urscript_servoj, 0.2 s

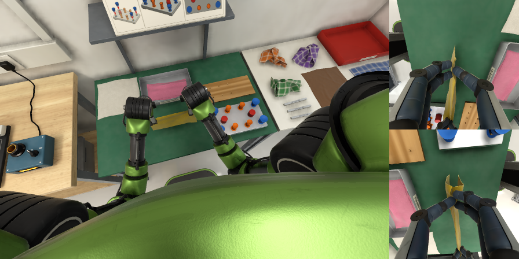R joints -23 -3 126 -14 -85 -161, 449 -94 942, -1 0 -100, -100 0 1, 0, tips 0 -6 142, 12 6 144, -12 7 144. L joints -22 -4 126 -14 -85 -161, 448 99 942, -1 0 -100, 100 0 -1, 0, tips 0 6 146, 12 -12 146, -12 -9 147. Torso joints 651. Base. Head -15 69. Camera 87 -14 1630, 35 -9 -93, -26 -97 0
servoj([-0.4000, -0.0609, 2.1943, -0.2491, -1.4879, -2.8070]) # right
rq_move(255) # right
set_thumb([0.000, -0.006, 0.142]) # right
set_index([0.012, 0.006, 0.144]) # right
set_middle([-0.012, 0.007, 0.144]) # right
servoj([-0.3878, -0.0669, 2.1999, -0.2431, -1.4845, -2.8184]) # left
rq_move(255) # left
set_thumb([0.000, 0.006, 0.146]) # left
set_index([0.012, -0.012, 0.146]) # left
set_middle([-0.012, -0.009, 0.147]) # left
set_torso([0.651])
set_base([0.000, 0.000, 0.0000])
set_head([-0.2602, 1.1993])

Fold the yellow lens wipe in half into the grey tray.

servoj([-0.3926, -0.0483, 2.1792, -0.2450, -1.4842, -2.8126]) # right
set_thumb([0.000, 0.001, 0.138]) # right
set_index([0.012, 0.000, 0.141]) # right
set_middle([-0.012, 0.000, 0.141]) # right
servoj([-0.3827, -0.0551, 2.1852, -0.2403, -1.4807, -2.8220]) # left
rq_move(254) # left
set_thumb([0.000, -0.011, 0.137]) # left
set_index([0.012, 0.000, 0.142]) # left
set_middle([-0.012, 0.006, 0.140]) # left
